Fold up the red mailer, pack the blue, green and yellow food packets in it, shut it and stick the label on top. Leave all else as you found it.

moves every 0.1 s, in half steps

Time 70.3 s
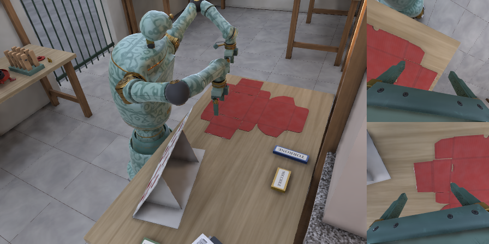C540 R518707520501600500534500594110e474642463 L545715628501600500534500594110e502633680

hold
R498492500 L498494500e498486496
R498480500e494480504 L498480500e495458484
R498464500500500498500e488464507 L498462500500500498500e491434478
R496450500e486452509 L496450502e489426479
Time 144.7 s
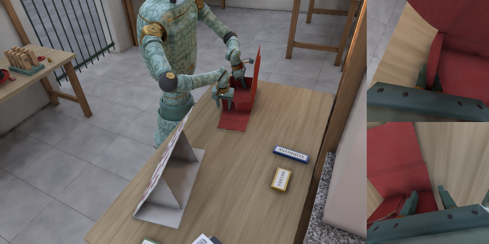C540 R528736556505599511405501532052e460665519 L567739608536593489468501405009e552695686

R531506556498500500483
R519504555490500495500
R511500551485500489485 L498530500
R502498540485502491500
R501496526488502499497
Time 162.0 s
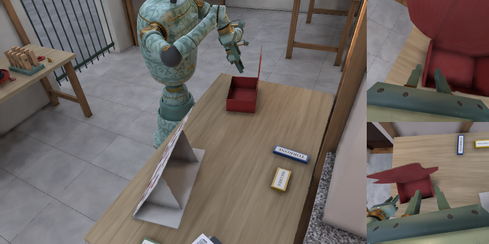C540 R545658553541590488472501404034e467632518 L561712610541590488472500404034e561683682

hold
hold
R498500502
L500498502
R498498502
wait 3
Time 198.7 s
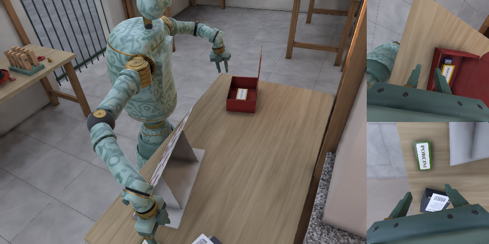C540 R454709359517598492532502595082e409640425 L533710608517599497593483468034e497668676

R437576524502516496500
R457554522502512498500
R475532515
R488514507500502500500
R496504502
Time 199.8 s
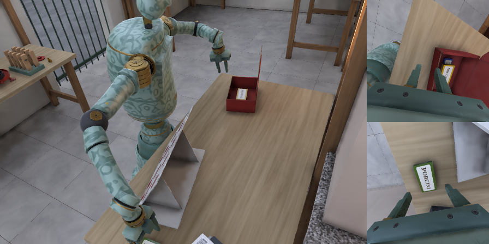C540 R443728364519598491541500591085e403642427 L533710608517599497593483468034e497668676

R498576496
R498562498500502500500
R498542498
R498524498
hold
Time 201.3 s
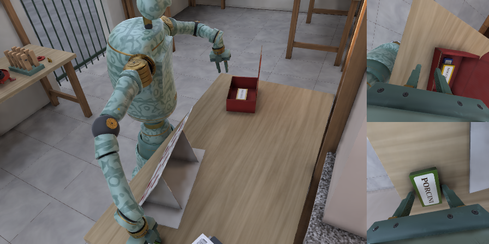C540 R443740363519598491542500591067e413646425 L533710608517599497593483468034e497668676

R500500500
R500498500500500500497
hold
R500500500500500500497
R500500500
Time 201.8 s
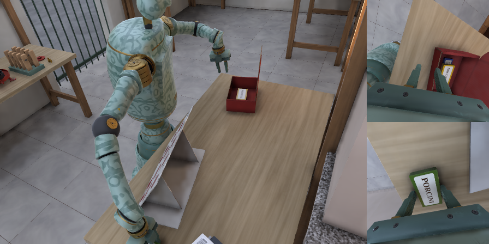C540 R443741363519598491542500591061e413646425 L533710608517599497593483468034e497668676

R500498500500500500497
hold
R498500500500500500497
R500500500
R500500500500500500497
hold
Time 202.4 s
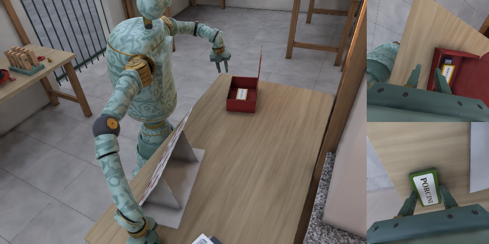C540 R443740363519598491542500591055e413646425 L533710608517599497593483468034e497668676

hold
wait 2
R500482502
R502458500
R508418494e457484510
R519384485
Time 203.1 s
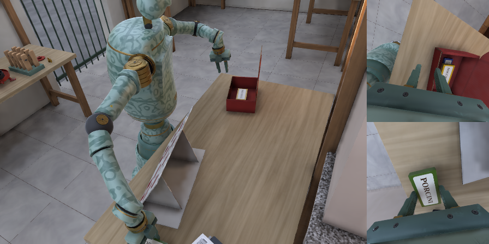C540 R444728362519598491542500591055e407644426 L533710608517599497593483468034e497668676

R537374478
R555380477
R577390484
R592400495
R601412518
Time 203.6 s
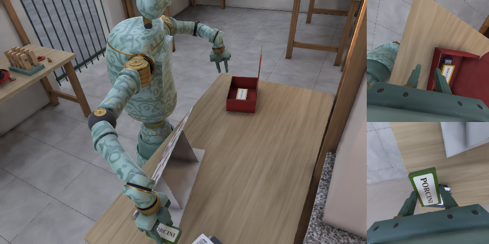C540 R462698358519598491543500590055e412639425 L533710608517599497593483468034e497668676

R604420540
R601432560
R600444577500496500500
R593454593500484502500e522504495
R586462603500470504500
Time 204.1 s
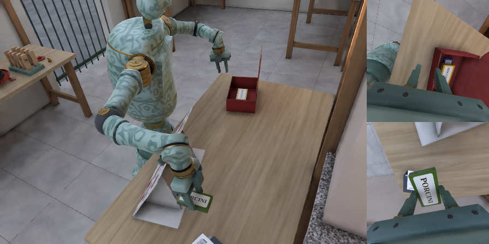C540 R487682377518598492536501593055e418638423 L533710608517599497593483467034e497668676

R580470612500464504500
R575476620502462504500
R565484625502462504500
R561490629502460504500
R557496631502460504500
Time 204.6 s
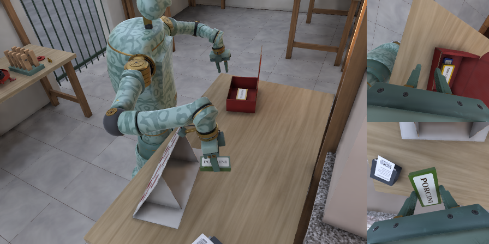C540 R505677408516599497503503600055e425638422 L533710608517599497593483468034e497668676

R553500633504462504500
R547504634504462504500
R545506634504462504500
R542506638504460504500e570498504
R538508636504462502500e575494510
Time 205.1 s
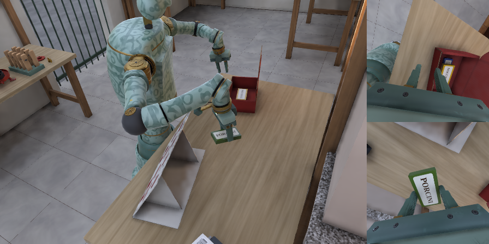C540 R518678443513599503468501595055e440639422 L533710608517599497593483467034e497668676

R536506636504462502500
R532506636504462502500
R530508639504462500500
R528508639504462500500
R526508639504462500500
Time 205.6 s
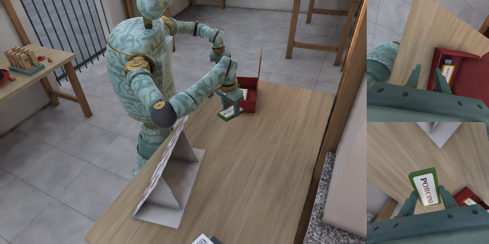C540 R527680479510599509438499579055e463639428 L533710608517599497593483468034e497668676

R526508637504462500500
R526510637504462498500
R526514639504462498500
R526518637506462498500
R525522635506462498500
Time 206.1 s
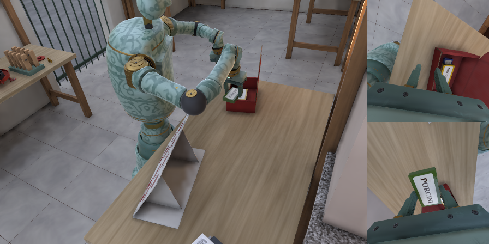C540 R534684515507599515415498553055e488642445 L533710608517599497593483468034e497668676

R527526635506462496500
R529530635506464496500
R533534630504470496500
R535540630504476496500
R539546626504486496500
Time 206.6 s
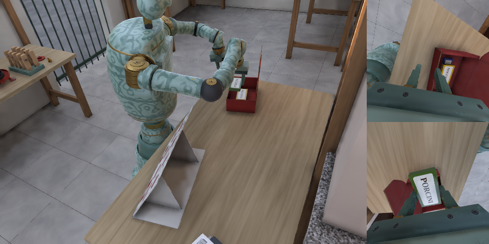C540 R543693550505598519404499528055e505649472 L533710608517599497593483468034e497668676

R541554620502494498500
R542564614
R544574606
R541584592
R536588574
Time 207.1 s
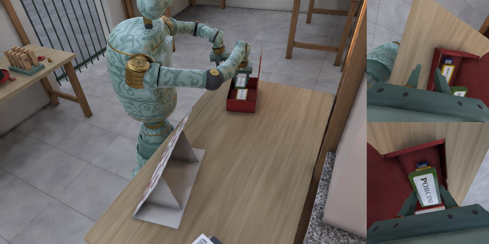C540 R554712577504598519404499526055e508658505 L533710608517599497593483468034e497668676

R520588543
R507578514
R502562498
R502544496
R500526498
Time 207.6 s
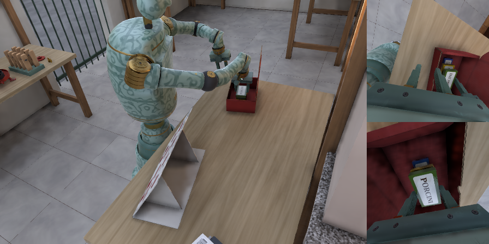C540 R555728581505598520404500527055e504666516 L533710608517599497593483468034e497668676

hold
hold
hold
hold
R500506500
R500512500
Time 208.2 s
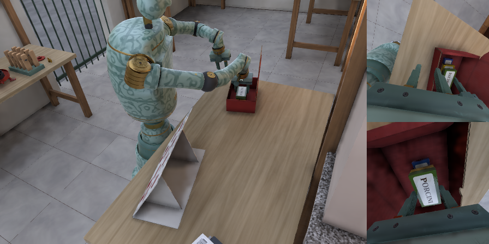C540 R556730581505598520404500527055e504667517 L533710608517599497593483468034e497668676

R500510500
hold
hold
R500502498500500500509
hold
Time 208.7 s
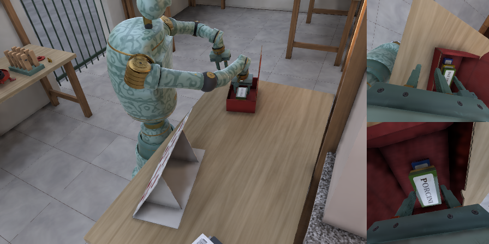C540 R556731581505598520404500527064e504668517 L533710608517599497593483468034e497668676

hold
R498498500
R498498500500500500506
hold
R500496500
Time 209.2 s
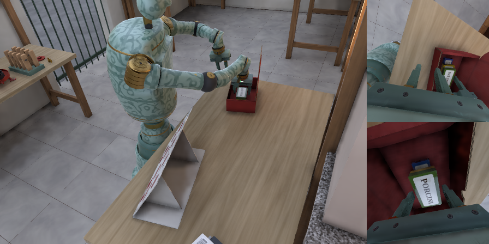C540 R556731581505598520404500527070e504668517 L533710608517599497593483468034e497668676

R500482500
R498466500
R498444500
R498430500
R500450500
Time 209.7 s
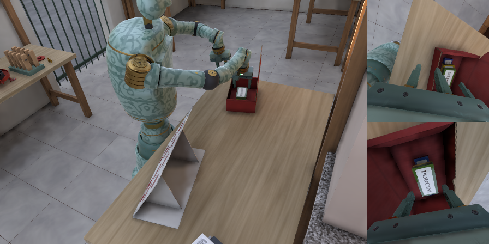C540 R556719581506598520404500527070e506663514 L533710608517599497593483468034e497668676

hold
hold
hold
R464490506
R428480510
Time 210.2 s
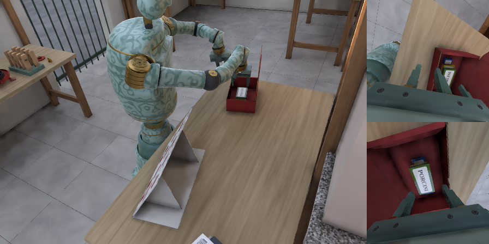C540 R551717582506598520404500527070e506663512 L533710608517599497593483468034e497668676

R412476511
R413476513
R415476513
R419478513
R446486507
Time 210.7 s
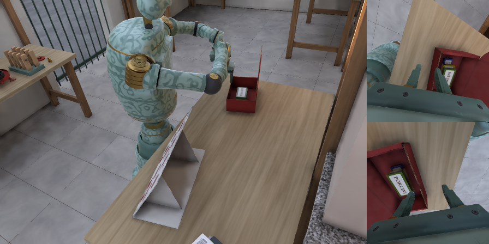C540 R529711585506598520404501527070e507662504 L533710608517599497593483468034e497668676

hold
hold
hold
hold
B500505498
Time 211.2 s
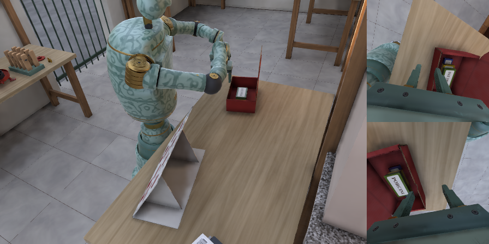C540 R529711585506598520404500527070e507662504 L533710608517599497593483467034e497668676

B500514496
B500524493
B500533490
B500540487
B500546485
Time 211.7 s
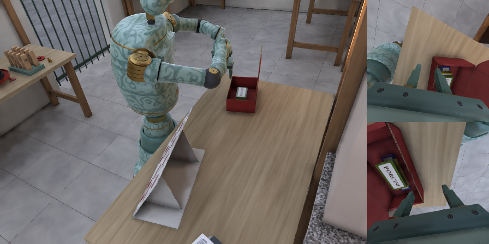C540 R532711597506598520405500530070e508662515 L537710620517599497592483464034e503668687

B500549484
B500552483
B500550484
B500548485
B500542487
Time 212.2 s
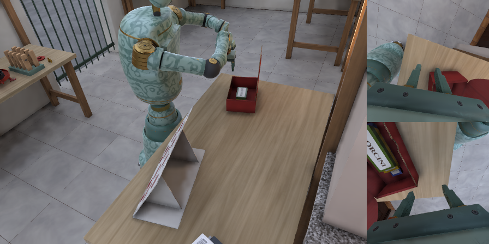C540 R538711617507598519407500536070e509662536 L545710640517599496590483459034e514668708

B500536489
B500528491
R498498498 B500519494
B500509497
hold
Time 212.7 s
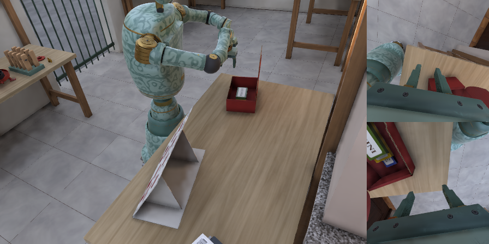C540 R541711625508598519407500538070e511662547 L548710647516599495589483457034e521668719

hold
hold
hold
hold
hold
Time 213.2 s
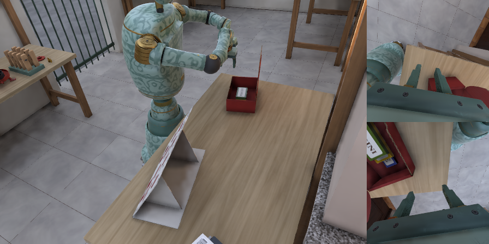C540 R541711625508598519407500538070e510662547 L548710647516599495589483457034e520668719

R501482454498498500496 L523462481498496504500
R505466410496496500492 L550430459499494510503
R508460385498496502500 L567424442499492512500
R506460384496496502497 L574434434497492512500
R504460390496496502500 L579446436497492510500
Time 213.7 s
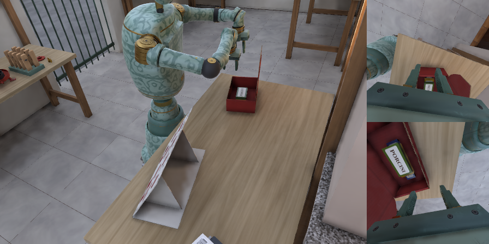C540 R542702601507598517406501535059e508657528 L563694634507600494592491463037e533661705

R506458392496496502496 L580452433497492510500
R510458387496496502500 L582456429499490510500e545472401
R514460387494496502496 L582460429499490510503
R518462389494496502500e469478442 L578464434499492510500
R522460391496494504497 L571468442498494508500
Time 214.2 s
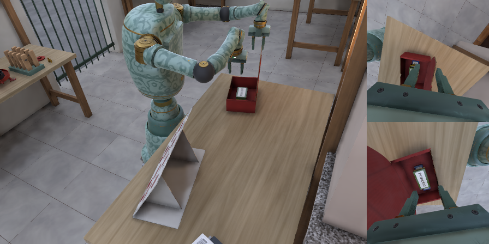C540 R546692571504599513405500531048e500649509 L584683616496600493595501470040e545652678

R528462390496496504500 L542480466498496502500
R534464392494496502496 L515494489
R543466399494496500500
R555468405496496500496
R569476412496496502500 L500500500
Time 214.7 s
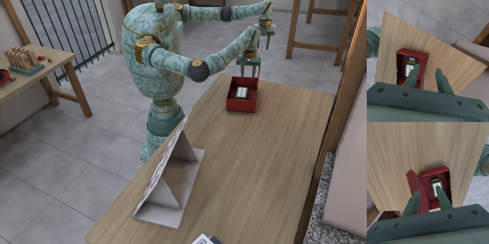C540 R558683544502599511404499527040e495644501 L588682614497600492596501471040e546649671

R576480426496496502500
R550488459496498500500
R519496487
hold
hold
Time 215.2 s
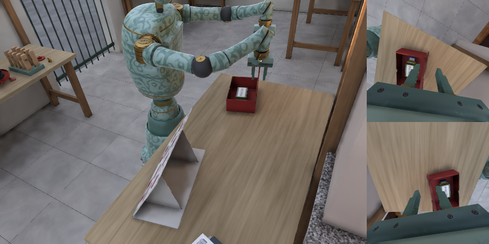C540 R566681536501600509403498526040e499642506 L588682613497600492596501471040e546649671

hold
hold
hold
R498498502
hold
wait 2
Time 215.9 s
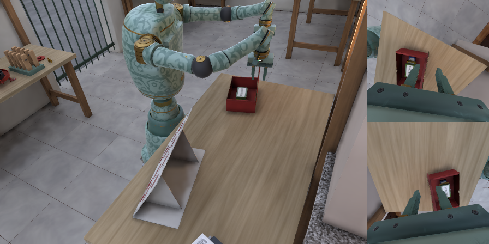C540 R566681536501600509403499526040e499642506 L588682613497600492596501471040e546649671

R498512500 L496512500500498500500
R496526502500502498497 L494526500500496500497
R496536500 L494538500
R498542500500502500491 L496542502
R498552500 L498550502
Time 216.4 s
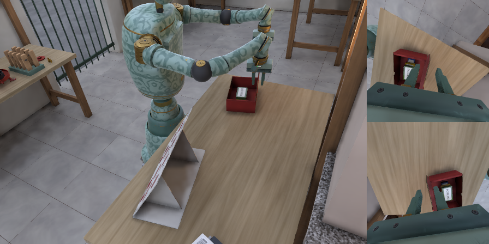C540 R566690536501600509404499527030e498646505 L587690614497600492596501473040e545654672

R498554500 L498554500
R498536500 L498536500
L498510500500500498493
hold
R498498500500500498470 L498498500500500500470
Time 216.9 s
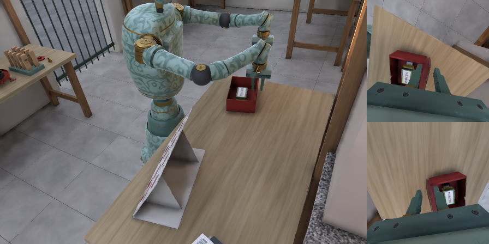C540 R566696536502600509404499527030e498651505 L587697614497600492596500473016e544659672

L500500500
hold
hold
R500498500
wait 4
R500496498
hold
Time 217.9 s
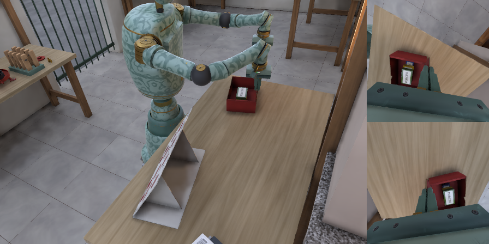C540 R566696536502600509404499527002e498651505 L587697613497600492596501473002e544659672

hold
hold
R488498505500526500500 L488500503500476498500
R478498509500550500500 L476500505500450498500
R471498516500564500500 L468500504500436500500e496502530
R473498520500568500500 L468500500500432502500e497498524
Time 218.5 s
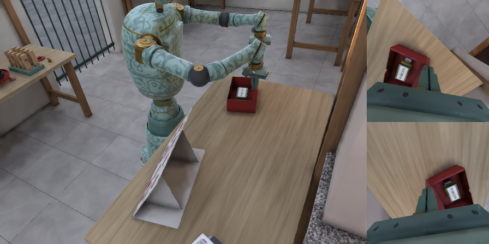C540 R562696538505600507416501555002e495649501 L583697614501600491600500502002e543659677

R475498521500570500500 L468500494500430500500e499492520
R475500525500570498500e493492490 L465500490500428498500e501488518
R476500529500570496500 L465500488498428496500e501488514
R478502533502570494500 L465502484498430496500e500490508
R480504535502572492500 L465504482496430494500
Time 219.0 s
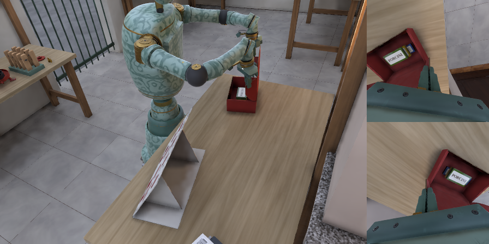C540 R556697544512599502467503594002e493646498 L575697611509599492577498563002e543657682

R484504537501570490500 L467506480493430490500
R486506537503568486500 L469508478489432489500
R488508537503566484500 L471508476487432489500
R488508533505558482500 L475510477485440487500
R490510529505546480500 L477512481485452485500
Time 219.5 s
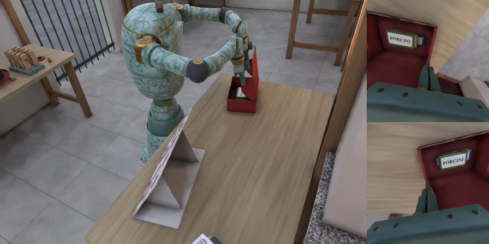C540 R553699553525596492528500596002e494643500 L567699606525597493526500597002e544654681

R487512523503530478500 L477512489487470483500
R485514515499516478500 L480514495489486481500
R482516509495504478500 L482518501493498476500e491530515
R482518507493496476500 L480520505495504476500
R482520505491494476500 L480520505495506474500
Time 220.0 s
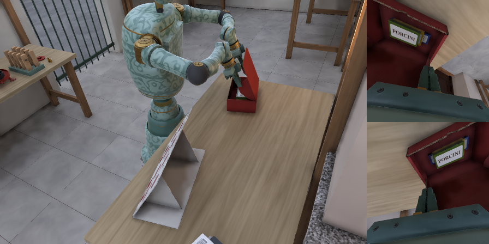C540 R549703556545588486542493591002e493646499 L562703605545589489513506599002e542659683

R482520505491494478500 L482520505495506476500
R484520503489492481500 L484520505495506476500
R486518503489492481500 L486520505497508478500
R490512503493494488500 L492512502499506486500
L496504500
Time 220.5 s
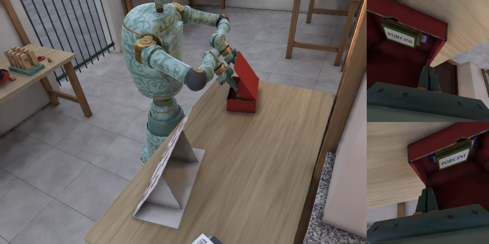C540 R545708557561577482536493593002e491652498 L559708607561578484518506598002e539666686

hold
hold
R502500496494492502528
R502500492490482503540
R501498490490466503537
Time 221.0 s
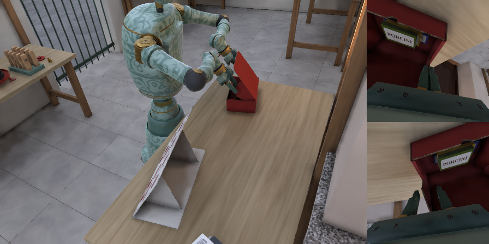C540 R545708556561577484528498596053e491652497 L559708607561578484518506598002e539666686

R499496490492450502530
R499494490492436498500
R500494492494428494521
R500494494493426490500
R502492494493426484511e438478459
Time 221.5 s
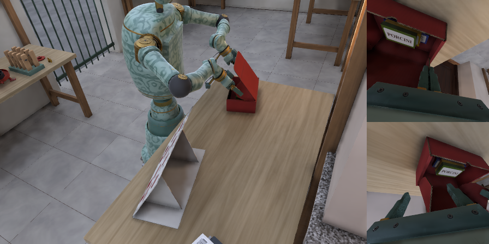C540 R545707554564575517468506595104e475649485 L559708607561578484518506598002e539666686

R504490494493428480500
R504490494493430476500
R504492494494432470500
R504494498496432466504
R506494500496438460500
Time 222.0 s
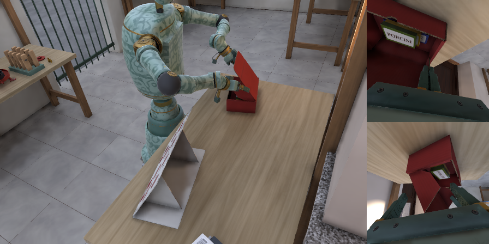C540 R546705552559561553422526557108e465642479 L559708607561578484518505598002e539666686

R510494499498442456500e543422524
R512498505500446456500e552446529
R511504515500450458496e543498524
R509510522502466472500e525530511
R509508522501482484496
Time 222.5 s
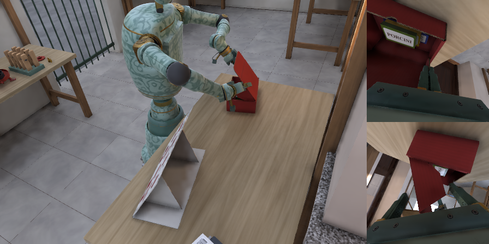C540 R550706555550543575419555523101e475635484 L559708607561578484518505598002e539666686

R509506518
R507504512500500498496
R502502506
R500500502500500500496
hold
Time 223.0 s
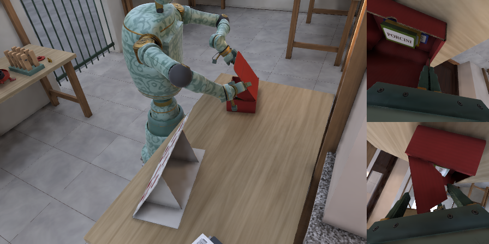C540 R551707557550542576420556522093e477638485 L559708607561578484519505598002e539666686

R500500500500500500496
hold
R498500500500500500496
hold
R500498500500500500496
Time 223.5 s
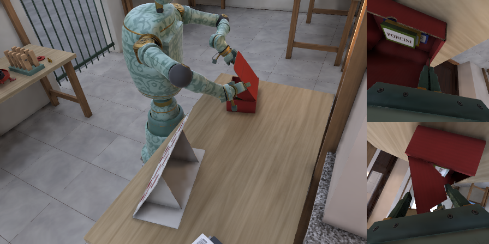C540 R551707557550542576420556522081e477638485 L559708607561578484519505598002e539666686

hold
R500500500500500500496
hold
R498498500500500500496
hold
